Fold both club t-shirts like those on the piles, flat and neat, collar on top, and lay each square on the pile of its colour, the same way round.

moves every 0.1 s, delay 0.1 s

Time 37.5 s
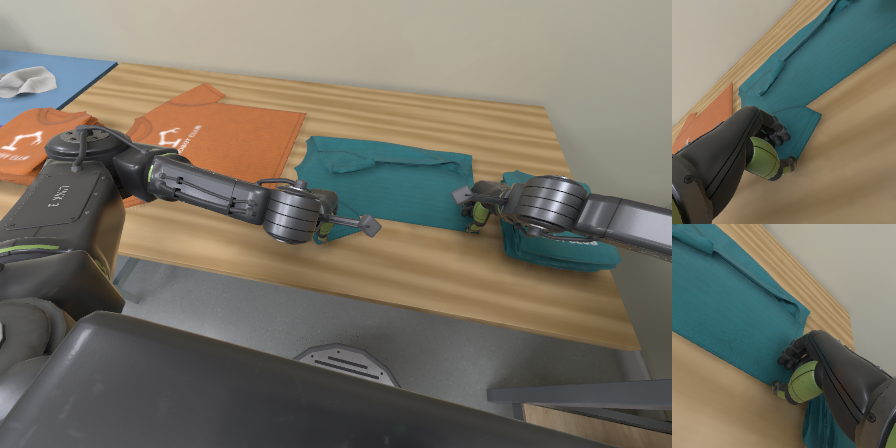C556 R571618332500600500518500598023t515527624i521566625m504565625r487565622l472568609e625552260 L493618326500600500482500402023t515472624i521435626m504434625r487434622l472432610e415567320 E513557

R500502502t500504500i500495500m500495500r500494500l500495500 L500502502t500495500i500507500m500505500r500506500l501506500
R500502502t500504500i500495500m500495500r500494500l500495500 L500502503i500507500m500505500r500506500l500506500
R500502502t500505500i500495500m500495500r500494500l500495500 L500502503t500495500i500507500m500505500r500506500l500506500
R500502502t500505500i500495500m500495500r500494500l500495500 L500502503t500495500i500507499m500505500r500506500l500506500
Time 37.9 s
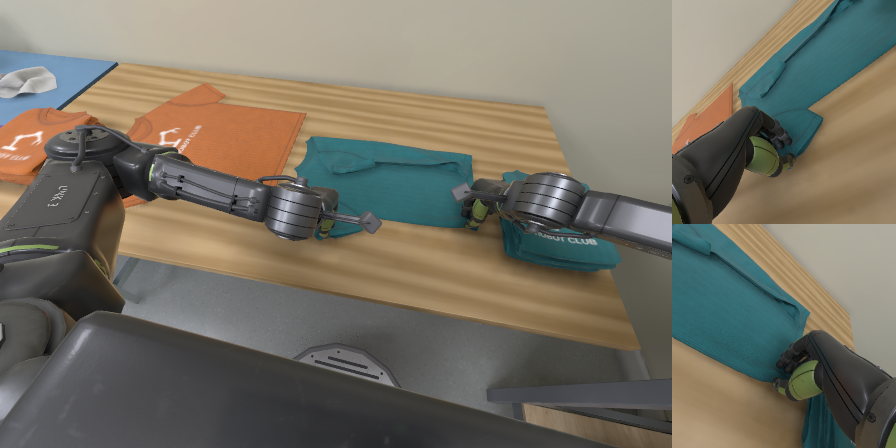C556 R571618334500600500518500598012t515532625i521560625m504559625r487558622l472562609e625552261 L494618328500600500482500402012t515468625i521442626m504441625r487442622l472439610e414567320 E513557

R500502502t500505500i500495500m500495500r500494500l500495500 L500502503t500495500i500507499m500505500r500506500l500506500
R500502502t500505500i500495500m500495500r500494500l500495500 Lt501494500i500507499m500505500r500506499l500506500
Rt500506500i500495500m500495500r500494499l500495500 L499502501t501494500m500505500r500506499l500506500
Rt500506500i500495500m500495500r500495499l500495500 Lt501493500i500505499m500505500r500505500l501506500
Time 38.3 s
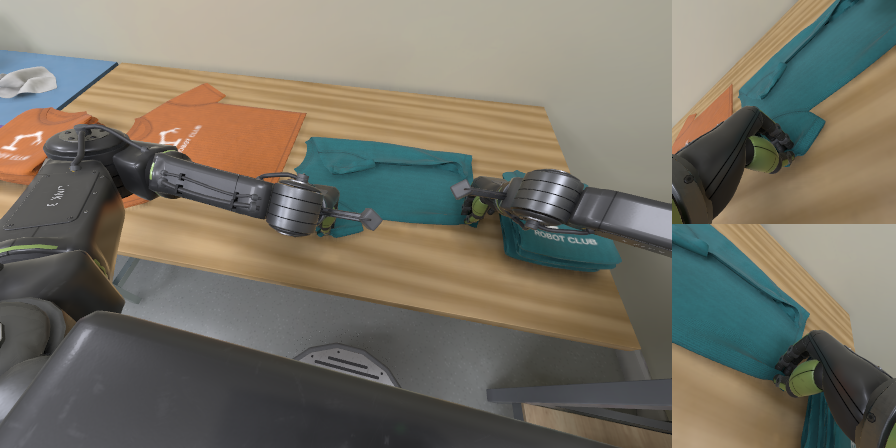C556 R571618335500600500518500598002t515537625i521554626m504553625r487551622l472556609e625552261 L494618329500600500482500402002t514464625i521449626m504447625r487449622l472446610e414567320 E513557

R500503499t500507500i500494499m500495500l501495500 Lt500498499m500505500
Rm500497500l501496500 Lt501490497i499505498m500502499
Rt501518494i499490497m500496498 Lt502475491i498512495m500505497
Rt503532486i498483493m501492495 Lt504463483i498517492m501508495
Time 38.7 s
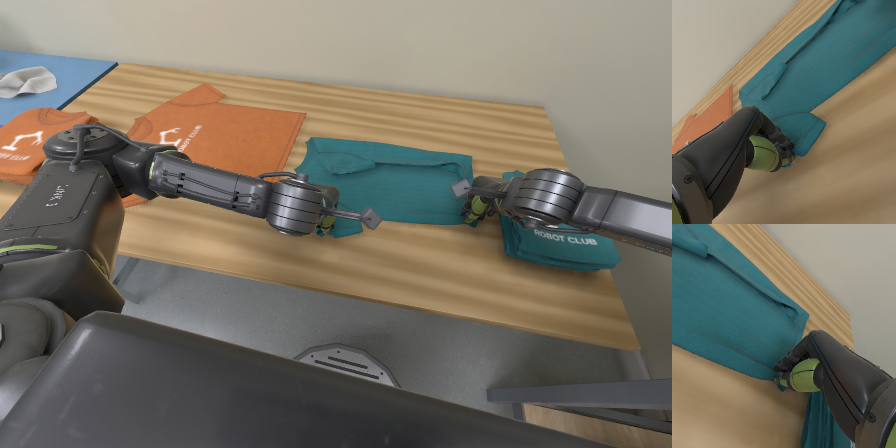C556 R571618335500600500518500598000t515538626i521552626m504550626r487547621l473550609e625552262 L494618329500600500482500402000t515464625i521451625m504451625r487453622l473451610e414566320 E513557

Rt505541479i497478490m501489494l500499500 Lt505459480i498520490m501509495
Lt506461480
hold
hold
hold
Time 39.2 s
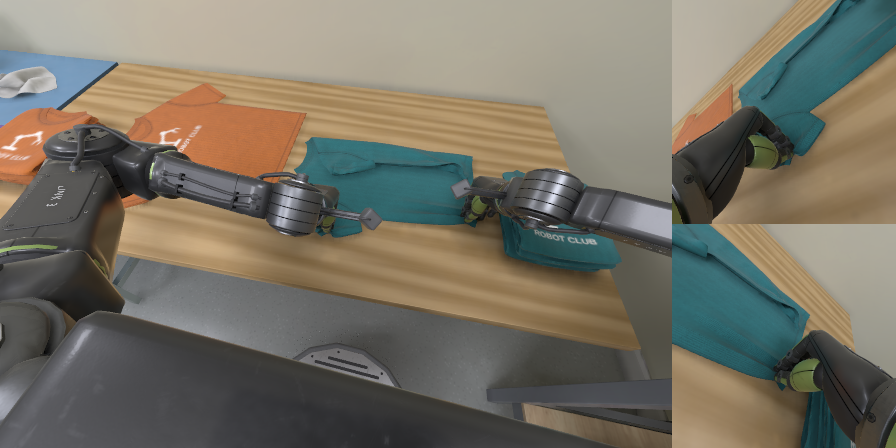C556 R571618335500600500518500598000t515541625i522551626m504550625r487547621l473549609e625552262 L494618329500600500482500402000t514459625i521452625m505449626r487453622l473451610e414566320 E513557

Ri496479490
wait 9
R501497500496500500500 L500491502497500501500e500489503
R501491501493500501500 L500480504494500501500
R501488503492500502500 L501474506493500501500
R500488503492501501500 L500476507493500502500
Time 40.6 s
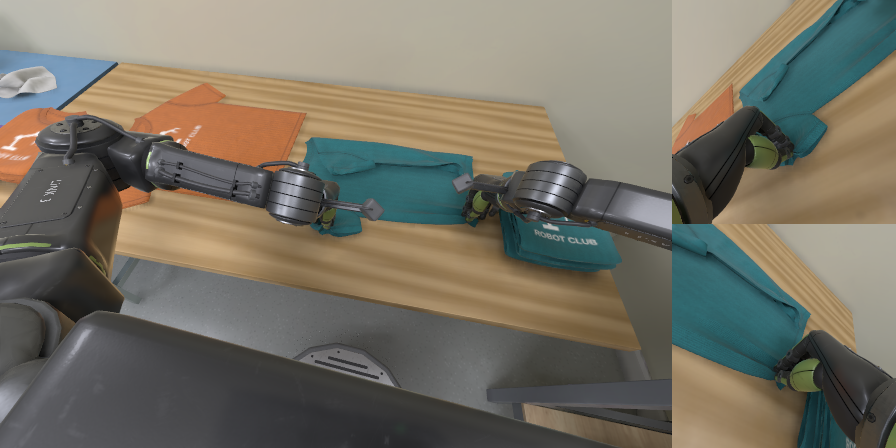C556 R571617335499600495518505598000t514541625i522551626m504550626r487547621l473549609e624551262 L494614330499600496482496402000t514459625i521452625m505448626r487453622l473451610e414563321 E513557

R500488504492500501500 L501477509494500502500
R500489505491500502500 L502478511494500501500
R501490506491500502500 L502479513493501501500
R501491506492500501500 L503480515493501501500
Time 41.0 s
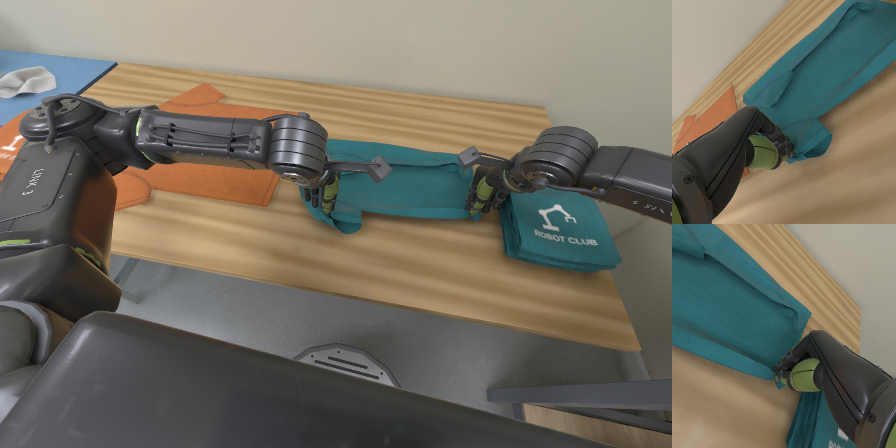C556 R572612336497598482518518597000t514541625i522551626m504550626r487547621l473549609e622547266 L495605333497599486482485403000t514459625i521452625m505448626r487453622l473451610e415557322 E513557

R502492507492500501500 L503481518493500501500
R501492508492500502500 L503483519493500502500
R502493508492500501500 L504486520493500502500
R502494508492500501500e490493513 L504488521494500501500
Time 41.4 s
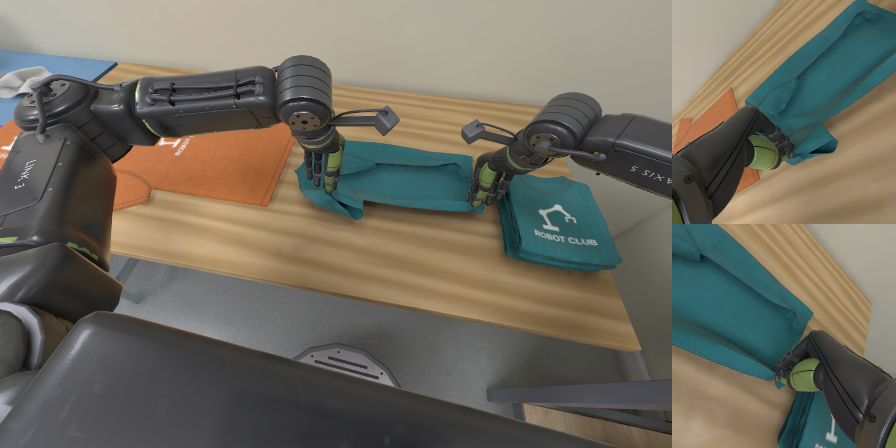C556 R572609339494595470517531594000t514542625i522551626m504550626r487547621l473549609e619545270 L496597340495597475482474405000t514459625i521452625m505448626r487453622l473451610e418552323 E513557

R501495509492500501500 L504489523494500501500
R501495509492500501500 L504492524494500501500
R502497509492500501500 L505494524494500501500
R502498509492500502500 L504496523494500501500e516494505
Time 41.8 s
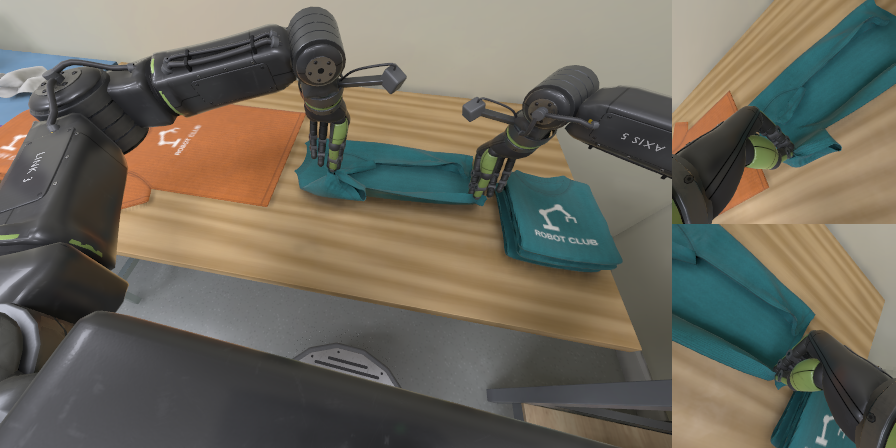C556 R573607343493591458517542589000t514542625i522551626m504550626r487547621l473549609e614543276 L498592350494593465483464408000t514459625i521452625m505448626r487453622l473451610e423550325 E513557

R500498505 L502497514496500501500
hold
hold
hold
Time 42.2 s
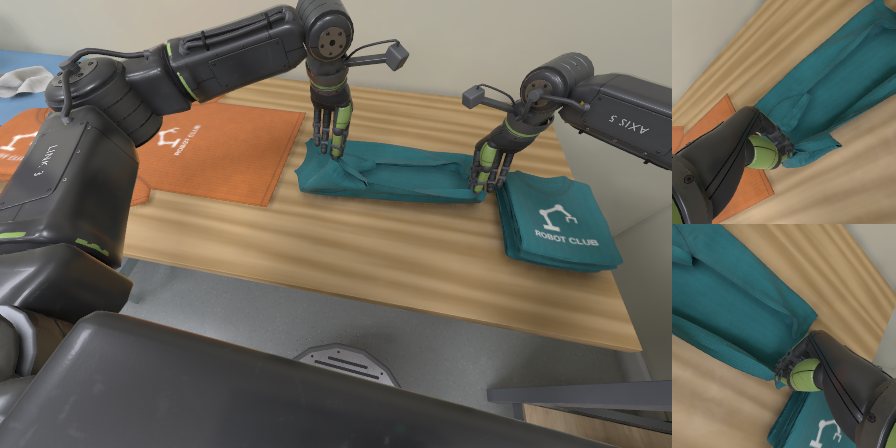C556 R573606345491587452516549586000t514542625i522551626m504550626r487547621l473549609e611543279 L499591356492591459483458411000t514458624i521452625m505448626r487453622l473451610e427548326 E513557

hold
hold
hold
hold
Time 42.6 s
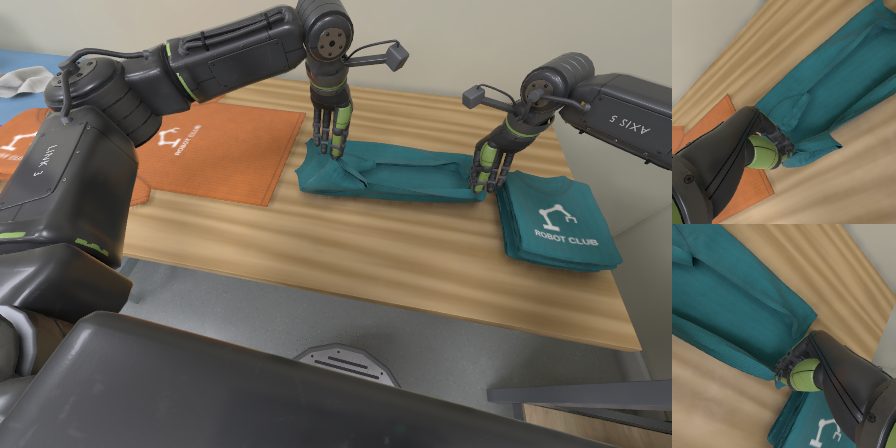C556 R573606345491587452516549586000t514542625i522551626m504550626r487547621l473549609e611543279 L499591356493591459483459410000t514458624i521452625m505448626r487453622l473451610e427548326 E513557

R500499499
hold
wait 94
R500499501499500500500 L501499503
R500500503498500500500 L502500508499500500500
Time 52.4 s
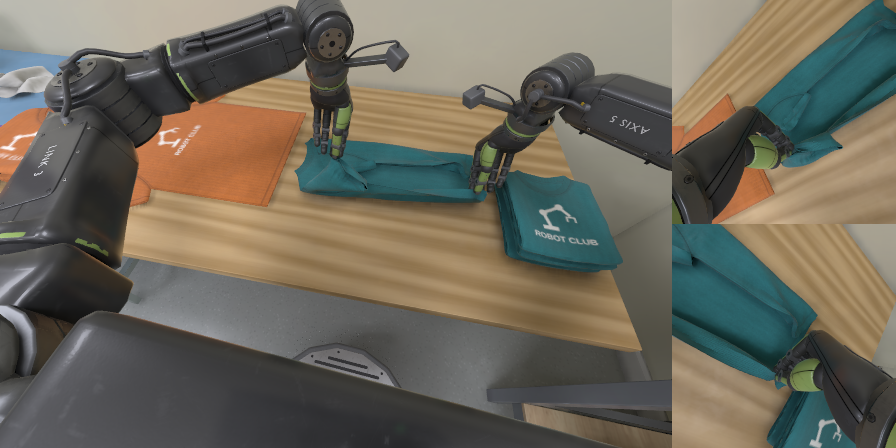C556 R573606345491587452516549586000t514542625i522551626m504550626r487547621l473549609e611543279 L499591356493591459483459410000t514456624i521452625m505447627r487453622l473451610e427548327 E513557

R500501506496500501500 L503501515498500500500
R501502508495500501500 L503502520497500501500
R502502508495500501500 L504503521497500501500
R501502507495500501500 L504504520497500501500
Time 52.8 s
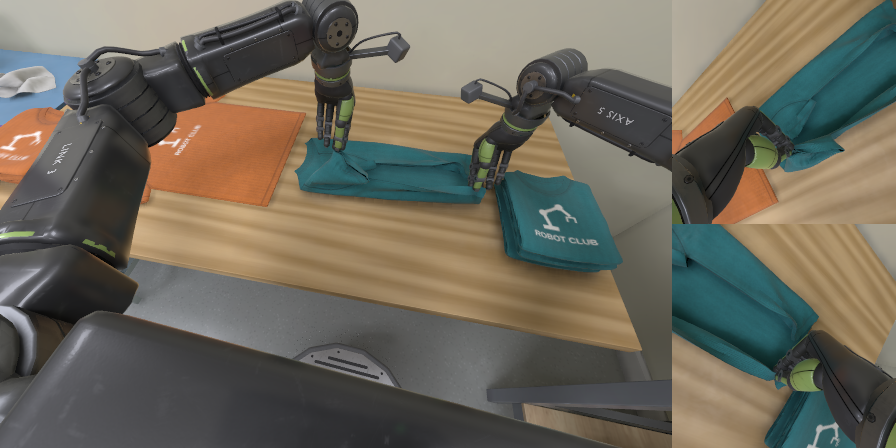C556 R574607348490584447515554583000t514542625i522551626m504550626r487547621l473549609e608544283 L500592364492589456484455412000t514456624i521452625m505447627r487453622l473451610e432549327 E513557

R501502506495500500500 L504505520497500500500
R501502506495500500500 L504507519497500500500
R501503505495500501500 L504511519497500501500
R500503504495500501500 L504514518496500501500
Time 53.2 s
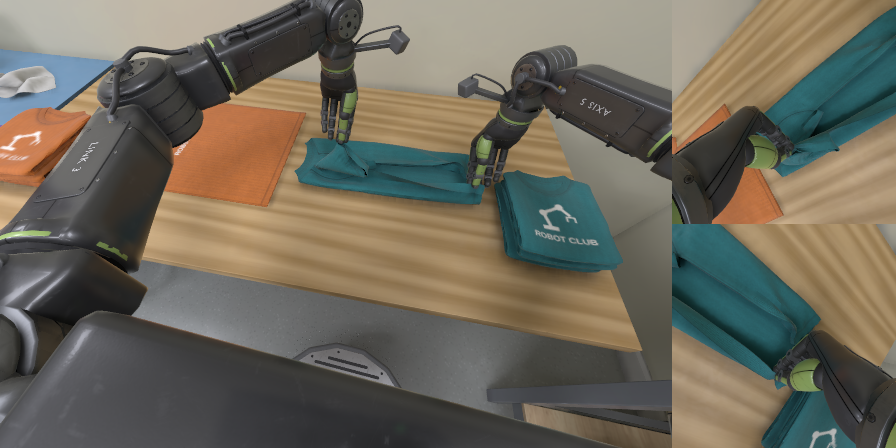C556 R574608351489580440515561578000t514542625i522551626m504550626r487547621l473549609e602546287 L502595373491587451484451415000t514456624i521452625m505447627r487453622l473451610e440549329 E513557

R500503503495500501500 L503516516496500501500
R501503504495500501500 L503517515497500501500
R501504504495500500500 L502517513498500501500
R500505504496500500500 L502518511498500500500
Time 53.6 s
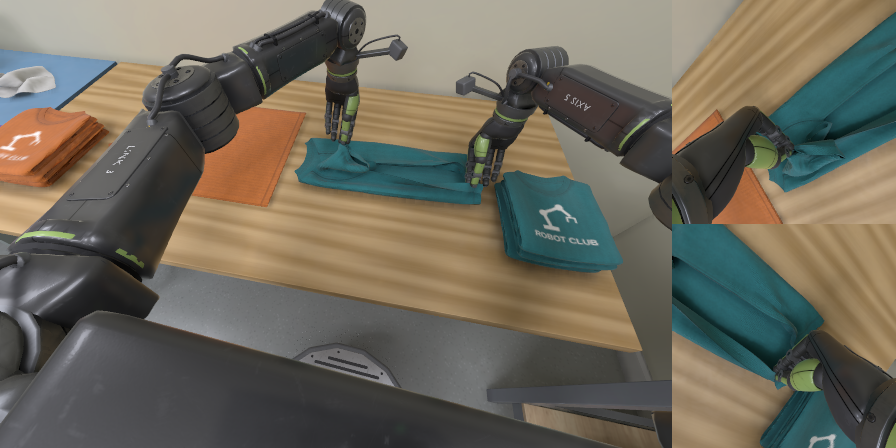C556 R575610353488574434513567573000t514542625i522551626m503550626r487547621l473549609e596548292 L504602380490584446485445418000t514456624i521452625m505447627r487453622l473451610e452551328 E513557

R500508504497500500500 L502520509498500500500
R501509504498500500500 L502520507
R501508503498500500500 L501515505500500500500
R500506501 L499509502500500500500
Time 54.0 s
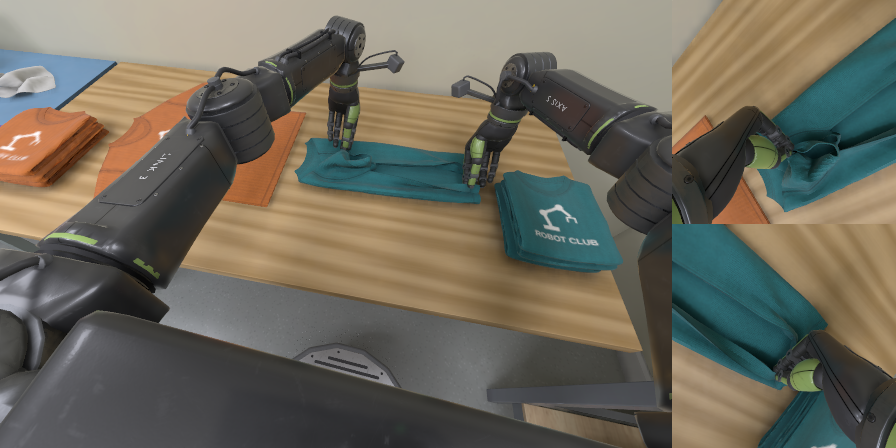C556 R575614355487571431513570570000t514542625i522551626m503550626r487547621l473549609e589551295 L504610384490582444485443419000t514456624i521452625m505447627r487453622l473451610e465554326 E513557

L499504499
hold
hold
hold
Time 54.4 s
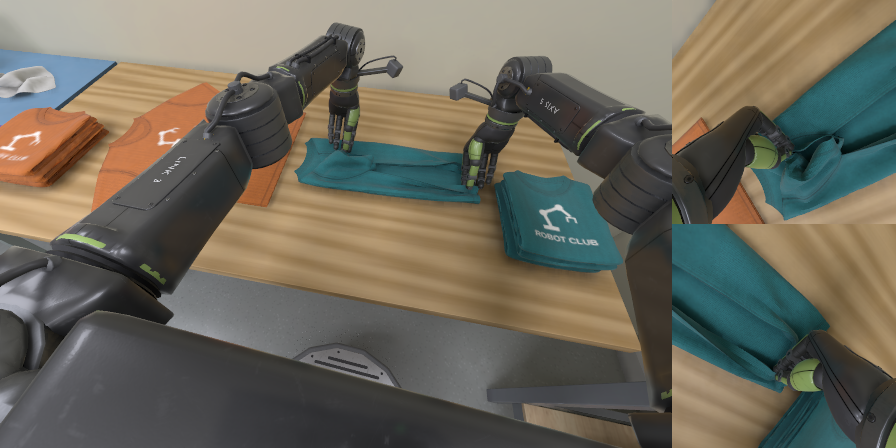C556 R575615355487571431513571570000t514542625i522551626m503550626r487547621l473549609e587553297 L505612385490582444485443419000t513456624i521452625m505447627r487453622l473451610e471554325 E513557

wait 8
R499499498501500500500t505536481r500501501l500501500 Lt506469483i498518491m500513493l500499500
R499499498502500500500t504523489i498491496m501497496r500507501l499506501 L499498497501500500500t504481490i499506497m499505495r500494500l498493501
R499498497504500499500t502499497i499507499m500510499r499513501l498515501 L499498497503500500500t502503498i500491500m499491499r499483502l498486501
R499498497506500499500t501482500i499516500m500520501r499520500l499522500 L498498497505500499500t501520501i501481500m499486499r499481500l500483500
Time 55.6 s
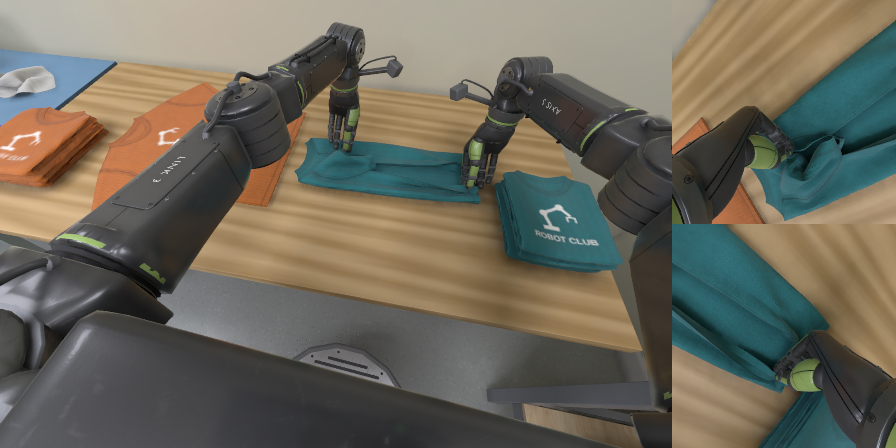C556 R575615355487572431513570570000t514542625i522551626m504551626r487548622l472550609e588552296 L505612385490582444485443419000t514456623i521450625m505446627r487452622l472450610e470555325 E513557

R499498496508500499500t501480500i499517499m500516500r500516500l501516499 L498497497506500499500t502523502m500488499r501487499l501486499
R498497496509500499500t500481501i499514500m501511500r501511499l501508499 L498496497507500498500t501518502i500487500m500491499r501493498l501493499
R499498496510500498500t500493500i500505500m501507500l501503499 L499497497507500498500t500506500r501495500l501494499e477499503
R499498497510500498500t500499500i500501500 L499497498507499498500m500498500r500496500
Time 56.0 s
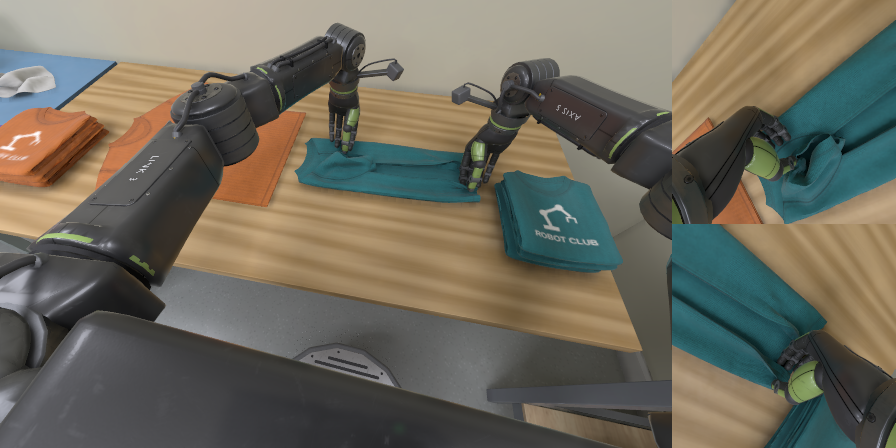C556 R575615355489579440514561578028t515525624i521569625m504567625r487568622l472570609e597550291 L505612385491587452484451414028t515475624i522432625m504432625r488434621l472432610e457556328 E513557

R499498497509500498500m500503500 L500496498507499498500l500497500
R499498498509500499500 L499496498507500498500
R499497498510500499500m500499500 L499495498507500499500
R499496498510500498500m500498500 L498493498507500499500
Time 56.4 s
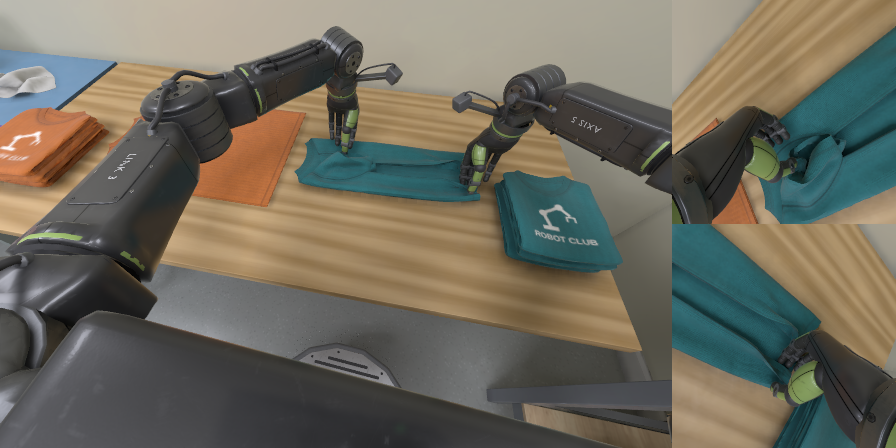C556 R575615354491587452516549586032t515524624i521569625m504572625r487570621l472572609e604548286 L505611385493592461483460410030t515476624i521431625m504430625r488430621l472428609e448556328 E513557

R499493498510500498500 L498490497507500498500
R499490499509500498500 L497488497507500498500
R499487499509500498500 L497485498507500498500
R500484500510500498500 L497484497506500499500
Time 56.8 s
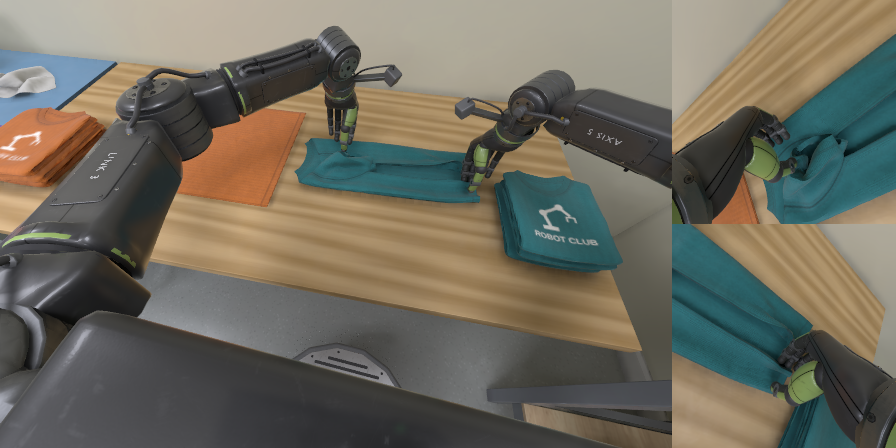C556 R575613355494593465517536592031t515524624i521570625m504570625r487570621l472572609e610546281 L504608385495596471483471406030t515476624i521431625m504430625r488430621l472428609e441555328 E513557

R500480500510500499500 L497483497506500499500
R500479501509500499500 L497482497507500499500
R500480501508500498500 L497483498506500498500
R500483501507500498500 L497485498505500499500
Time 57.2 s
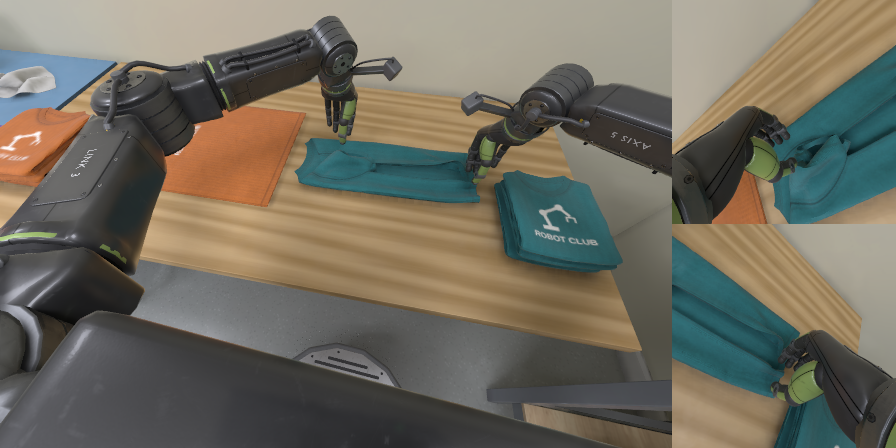C556 R575606356496598479518522596031t515524624i521570625m504570625r487570621l472572609e614543277 L503601384496598481482480404030t515476624i521431625m504430625r488430621l472428609e436552328 E513557

R499488501504500499500 L498489498503500499500
R500492500502500500500 L498493498502500500500
R499495499501500500500 L499496499501500500500
R499498499501500500500
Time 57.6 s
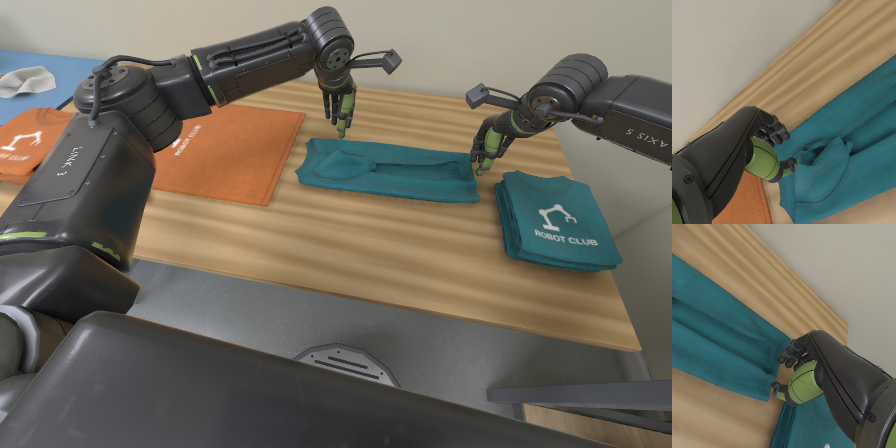C556 R575601357497599486518515597031t515524624i521570625m504570625r487570621l472572609e615541275 L502597384497599486482486403030t515476624i521431625m504430625r488430621l472428609e433551328 E513557

hold
R500499499
Rt500505500i500495500m500495500r500496500l500495500
R499499501 L499499498
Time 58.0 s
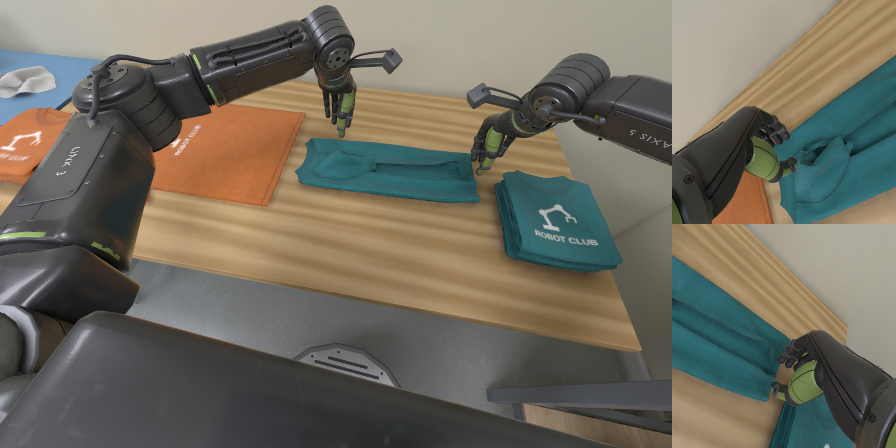C556 R575600357497599486518514597031t515524624i521569625m504570625r487570621l472572609e615541275 L502596384497599486482486403030t515476624i521431625m504430625r488430621l472428609e433551328 E513557

R499499503t500505500i500495500r500496500l500495500 L499500497
R498499505501500500500t500504500i500495500m500495500r500496500l500495500e495497506 L498500494499500500500
R498499508502500500500t500504500i500495500r500496500l500495500 L497501491498500500500
R498499510502500499500t500504500i500495500m500495500r500496500l500496500 L497502489497500500500
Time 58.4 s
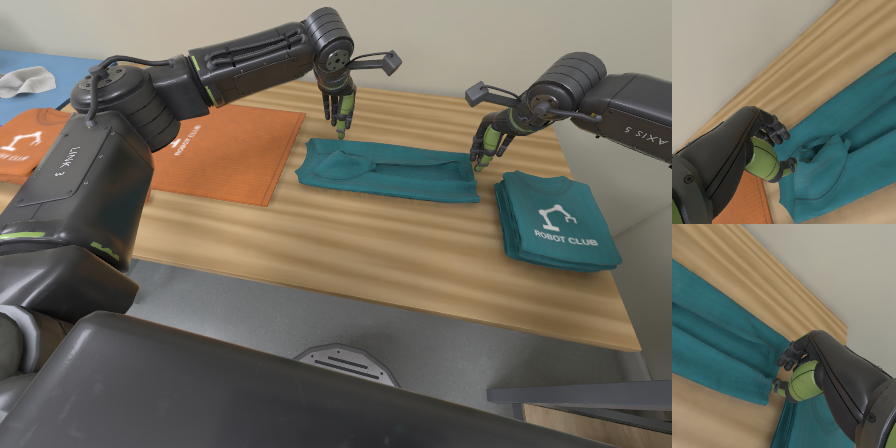C556 R575600359497599487518513597018t515530624i521563626m504563625r487565621l472565609e614541276 L502597382497599485482485403030t515476624i521431625m504430625r488430621l472428609e432551327 E513557

R497500513502500499500t500504500i500494500m500495500r500496500l500496500 L497503487497500501500
R496500514503500499500t500504500i500496500m500495500r500496500l501496500 L497504486497500501500e498498500
R497501514503500499500t500504500r500496500 L497505486496500501500
R497501514503500499500t500507498i500495498m500498499r500497500 L498505487496500500500
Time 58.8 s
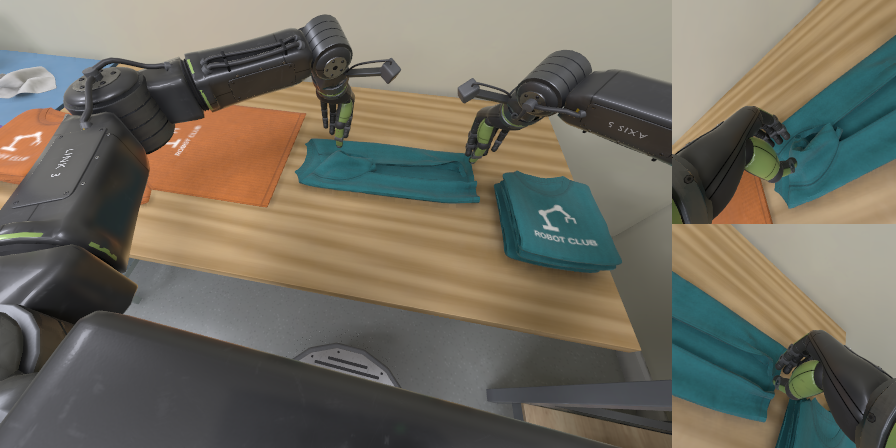C556 R574601365498600491518510598007t515535624i521557626m504557625r487560621l472560609e611542279 L501599377496598481482480404030t515476624i521431625m504430625r488430621l472428609e430551327 E513557

R497502513503500500500t500502500i500499500m500499500 L498506487497500500500
R497502513503500500500i500501500 L498506488497500501500
R498502512503500499500 L498506488496500501500
R497502511503500499500i500501500 L499507488496500501500
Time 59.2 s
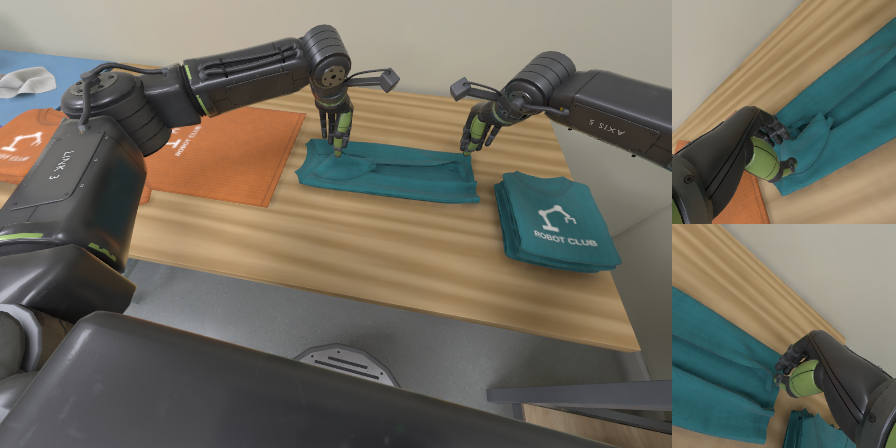C556 R573603371499600494518506598003t515538624i521556625m504556625r487557621l473559609e608543282 L501602372496597476482475405030t515476624i521431625m504430625r488430621l472428609e429552327 E513557

R498503511503500499500 L498508489497500501500
R497503511503500500500 L499510489497500501500
R497503510503500500500 L499511489496500500500
R498504509503500499500 L500511490496500500500
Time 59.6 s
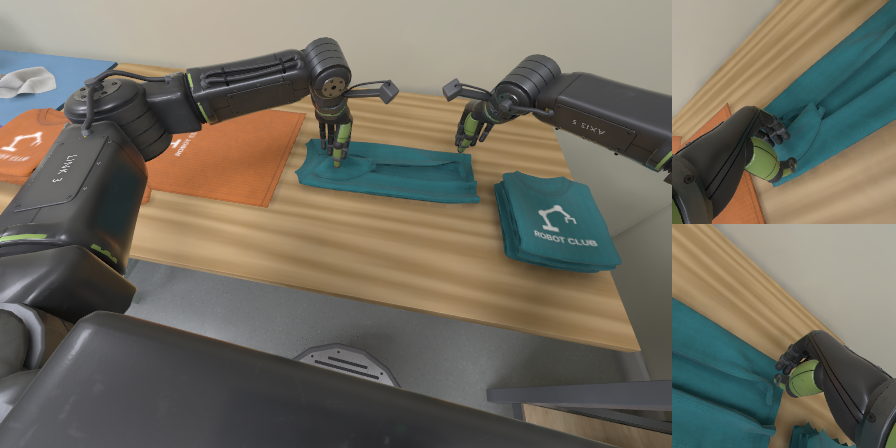C556 R572604376499600498519502598004t515537624i521556625m504556625r487557621l473559609e605544285 L500606367495595471483470406030t515476624i521431625m504430625r488430621l472428609e428554326 E513557

R497506509504500499500 L500510493497500501500
R497509510504500499500 L501509498498500501500
R497511509504500499500 L501507503
R498512507504500499500 L502505509499500500500
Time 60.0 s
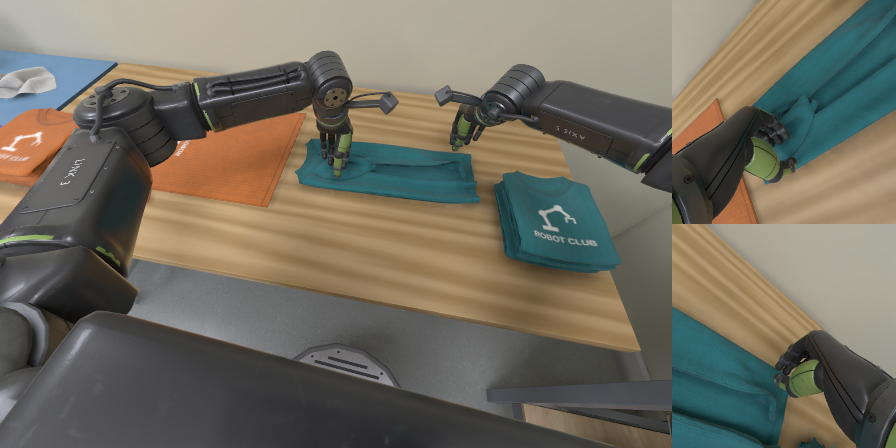C556 R571608381501600503518497598004t515537624i521556625m504556625r487557621l473559609e603547287 L500611365494594467483466407030t515476624i521431625m504430625r488430621l472428609e429557326 E513557

R498512505504500499500 L503503513
R499511500503500500500 L504501514
R498511494502500500500 L503500514
R498508489 L503500513
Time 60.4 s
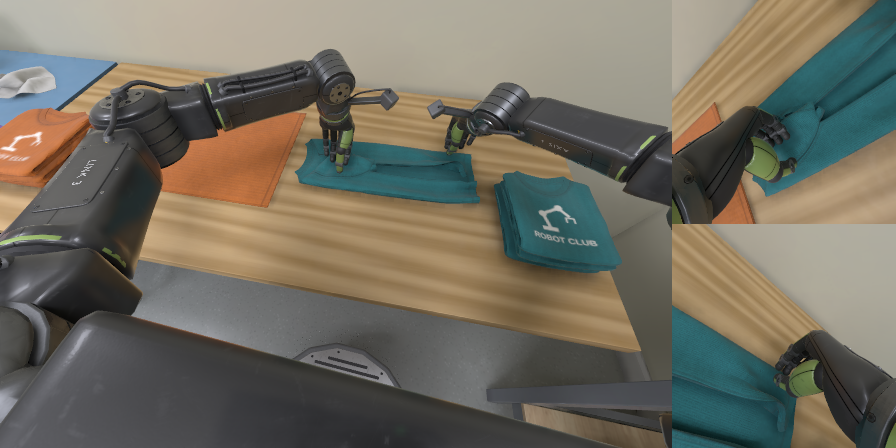C556 R570613383502600508518492598004t515537624i521556625m504556625r487557621l473559609e601550288 L502613371494594466483465408030t515476624i521431625m504430625r488430621l472428609e432558327 E513557

R497505487 L503500513
R497502485 L503500513
R496500485 L503499513
R497499484 L503499513
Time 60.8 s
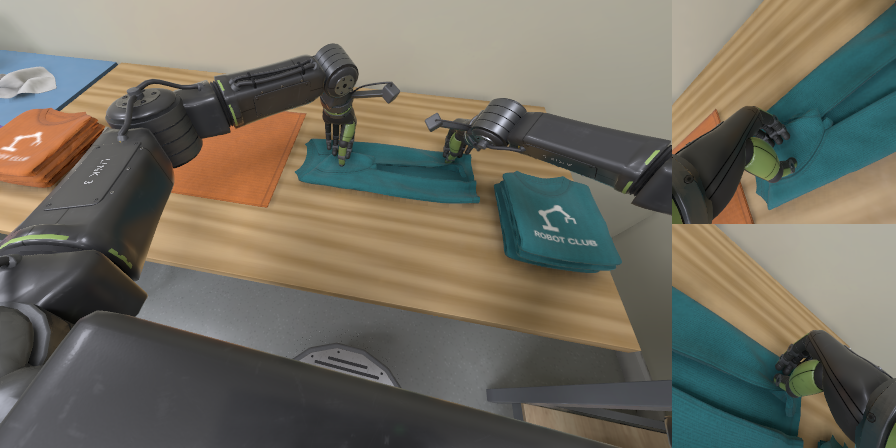C556 R569616377502600509518491598004t515537624i521556625m504556625r487557621l473559609e604551286 L503613377494594466483465408030t515476624i521431625m504431625r488430621l472428609e437558328 E513557

R496499484 L503500514
R496500483 L503500515
R496500483 L503500515
R497499485 L503500514
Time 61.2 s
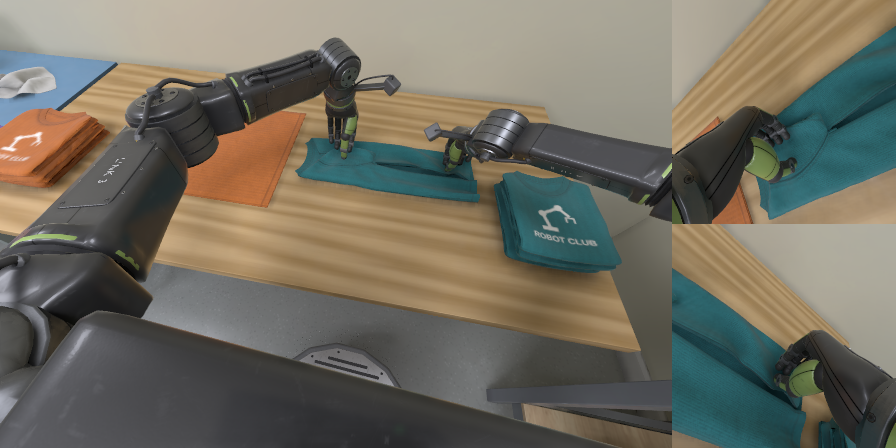C556 R568616371502600509518491598004t515537624i521556625m504556625r487557621l473559609e608551283 L504613384494594466483465408030t515476624i521431625m504431625r488430621l472428609e443558328 E513557

R498498488 L502500513
R499496492499500501500 L501499510501500500500
R499494495497500501500 L501497507502500500500
R500490497497500500500 L500494505504500499500i500499501
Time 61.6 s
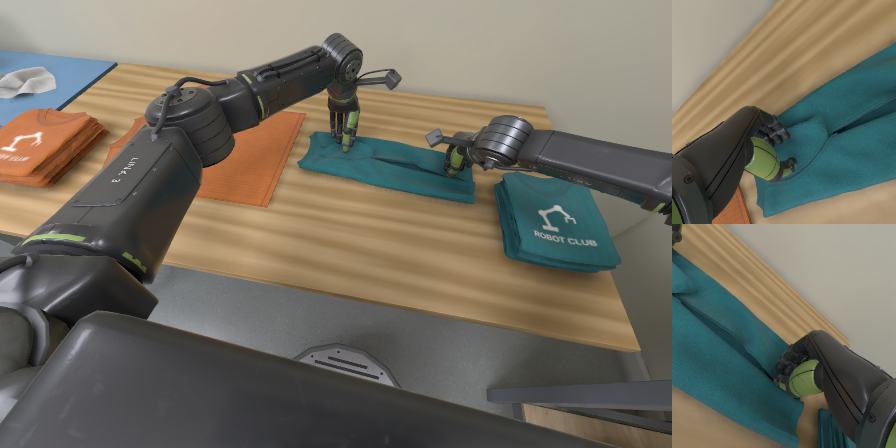C556 R567616366501600508519492598004t515537624i521556625m504556625r487557621l473559609e610551280 L505613389494594467483466408030t515476624i521431625m504431625r488430621l472428609e449558328 E513557

R500486497497500500500 L500490503505500499500
R501483497497500501500 L499486502505500499500e494492501
R502482498497500501500 L499483502504500499500e497490502
R502484498497500500500 L499484501503500499500i500501499
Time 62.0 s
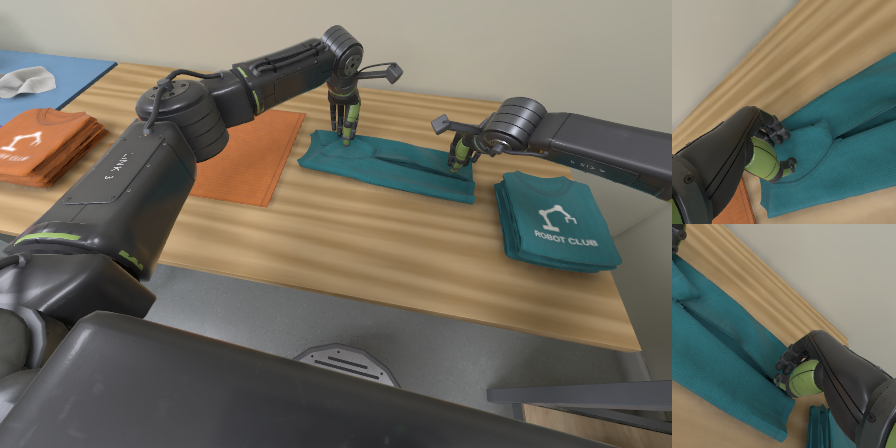C556 R568609365500600503519497598004t515537624i521556625m504556625r487557621l473559609e611547280 L506609391495596473482472406031t515476624i521430626m504431625r488430621l472428609e448555328 E513557

R502485498498500500500 L499487499502500499500
R501489499 L498490499502500500500
R501493499499500500500 L499493499
hold
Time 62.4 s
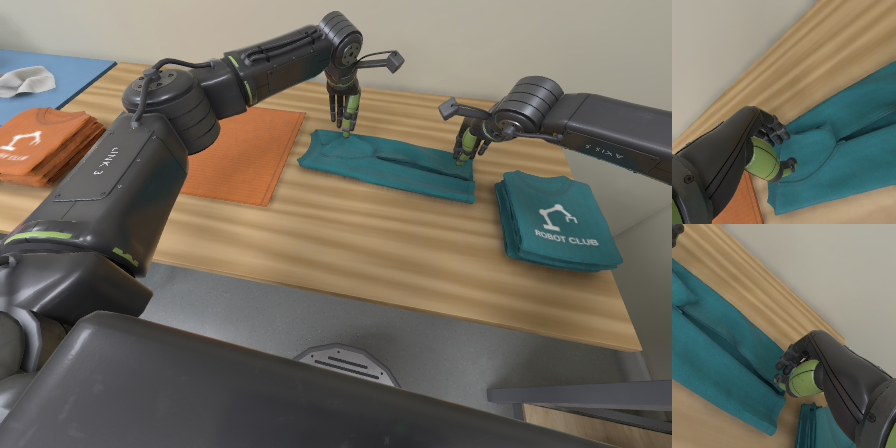C556 R569604365500600500518500598004t515537624i521556625m504556625r487557621l473559609e611544279 L505604392495597476482476405030t515476624i521431625m504431625r488430621l472428609e445552329 E513557

hold
L499499499
hold
Rt500494500i500506500m500506500r500506500l500506500 Lt500507500i500493500m500493500r500493500l500493500
R498499500t500482500i500516500m500515500r500512500l498517501 L498499499501500499500t500519500i500481500m500484500r500483500l500482500
R497499501t500471500i500523501m500529500r500526501l498523502 L497499499m500484500r500483500l501484500
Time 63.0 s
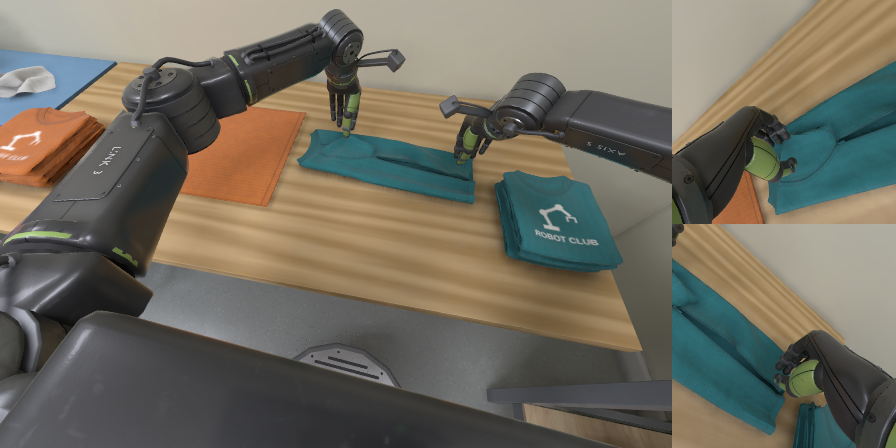C556 R569604365500600500518500598005t515536624i521557625m504557625r487558621l473560609e611544279 L505603392495597476482476405032t515477624i521430625m504429625r488429622l472427610e446552329 E513557

R496500501500501500500t500475500i500525500l498524500 L494499498502501500500i500488500m500488500r500488500
R495500502500502500500i500517500m500516500l501515499 L492499498503501500500l500497499
R494501502500503500500m500506500r500508499 L490500498504501499500
R493502503501503500500l502503499 L489500498505502498500
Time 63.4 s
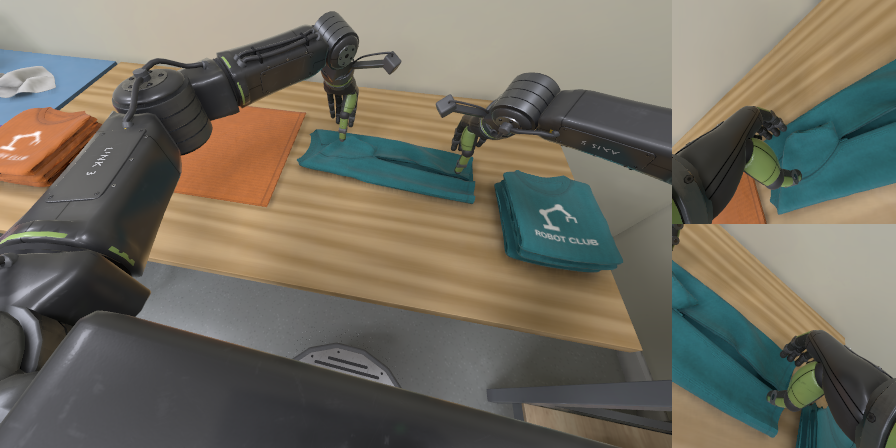C556 R567604366500600500520500598061t515508625i521584626m504585625r487583622l471587610e610544281 L503603392496598479481478404067t515494624i521412625m504413625r488412622l473411609e442553329 E513557

R493503503501503500500 L488500498505502499500
R494504503500503500500 L489500498505502499500
R495504502500503500500 L490500498505502499500
R496504502500503500500 L490501497505502498500
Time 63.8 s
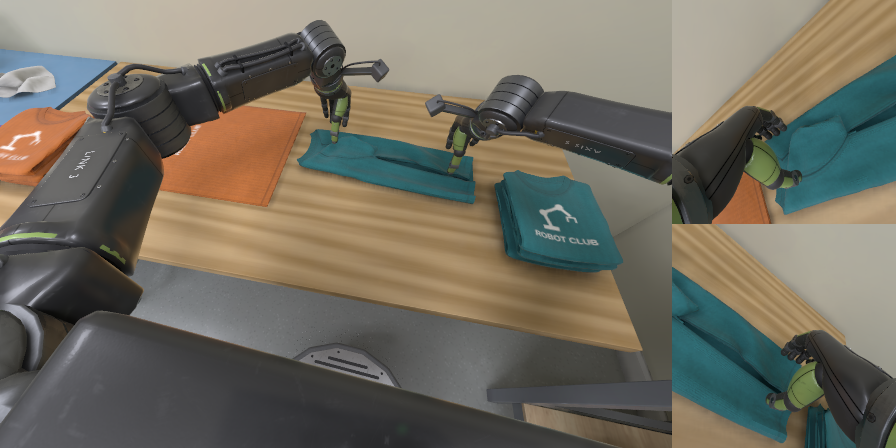C556 R565606368500600500524500597065t515506625i521587626m504587626r487588621l473588609e607545283 L499604391497599486478486403068t515495624i521412625m504412625r488411622l472411609e434554328 E513557

R496505501 L491502497505501498500
R497506501 L491502497505501499500
R497507501e495500504 L492502498505502499500
R497508500e495501504 L492503498504502499500e488502496
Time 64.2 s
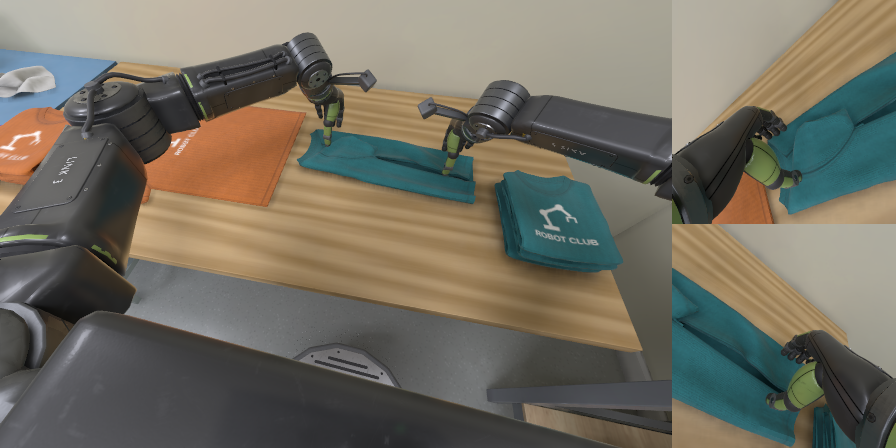C556 R563609369500600500527500596065t515506625i521587626m504587626r487588621l473588609e605546285 L495605391499600494476494403068t515495624i521412625m504412625r488411622l472411609e427555326 E513557

R498507500 L492504497504501499500e490500497
R499507500 L493504498503501499500
R500509499 L494511497
R500508499 L494513498
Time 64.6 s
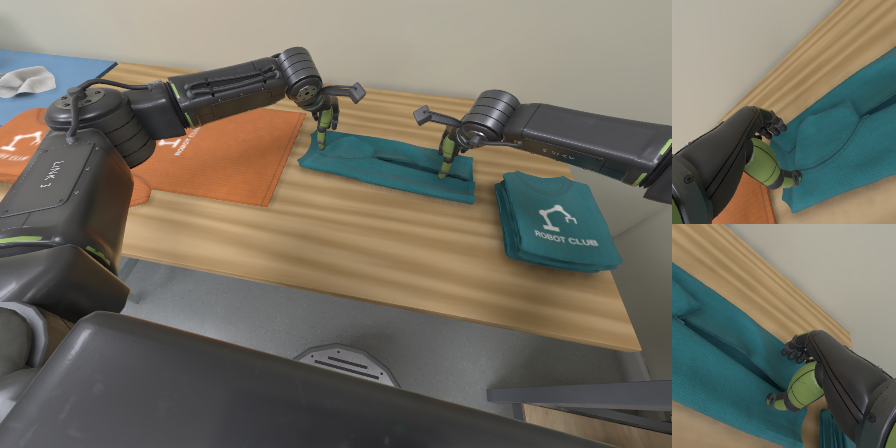C556 R562613369500600500527500596065t515506625i521587626m504587626r487588621l473588609e604547286 L492608390500600499474499404068t515495624i521412625m504412625r488411622l472411609e422556324 E513557

R500507499 L496515498501500500500
R500507499 L498514499
R500506499 L500512499
R500505499 L500509499
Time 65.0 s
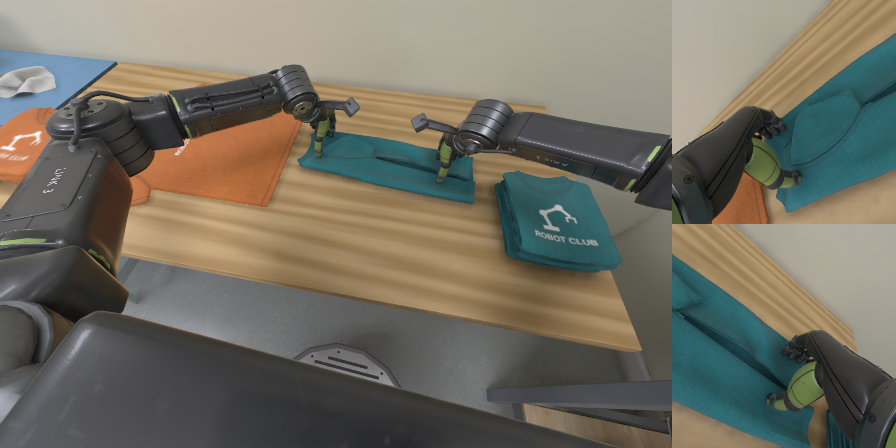C556 R562616369500600500527500596065t515506625i521587626m504587626r487588621l473588609e604549286 L490614390500600500473500404068t515495624i521412625m504412625r488411622l472411609e420560323 E513557

R500503499 L500506499
R500502498 L500503499
hold
Lt500500501
